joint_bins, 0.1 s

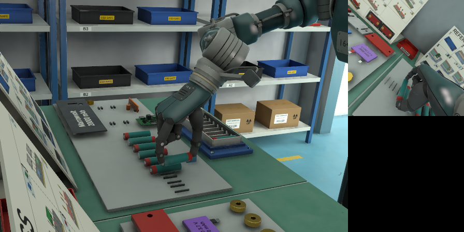R joints 69 9 -74 77 35 -77 59, 641 109 64, 1 0 -100, 99 12 1, 40, tips 15 8 125, 15 82 125, 6 43 67, -9 40 59, -21 39 54. Torso joints 664. Base. Camera 987 770 419, -42 -84 -35, -90 43 7

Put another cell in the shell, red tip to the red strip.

128 140 125 136 147 145 95 67 128 128 128 128 128 128 128 128 126 128 129 127 128 129 127 130 128 128 128
